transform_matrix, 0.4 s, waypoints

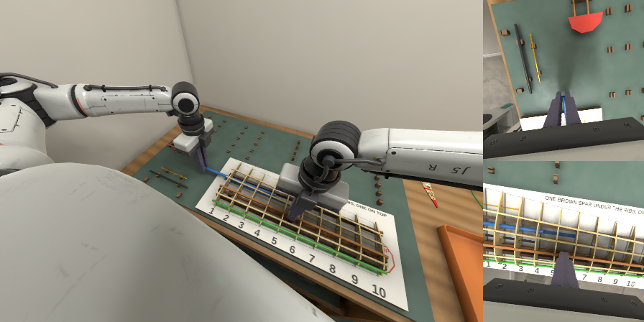R 365 29 74, 0 1 -100, 15 -99 -1, 0. L 364 368 53, 0 1 -100, 99 16 0, 9. Base. Head 34 49. Camera 134 44 503, 55 37 -75, 56 -83 0
right matrix: 0.988 0.155 -0.003 0.365 0.155 -0.988 0.009 0.029 -0.002 -0.010 -1.000 0.074; gripper: 0.000
left matrix: -0.157 0.988 -0.002 0.364 0.987 0.157 0.015 0.368 0.015 0.000 -1.000 0.053; gripper: 0.009
base: 0.000 0.000 0.000
head: 0.598 0.849

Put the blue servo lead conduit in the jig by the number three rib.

right matrix: 0.988 0.154 -0.005 0.365 0.154 -0.988 0.005 0.029 -0.004 -0.006 -1.000 0.070
left matrix: -0.157 0.988 -0.003 0.365 0.987 0.157 0.014 0.358 0.014 0.000 -1.000 0.053; gripper: 0.005
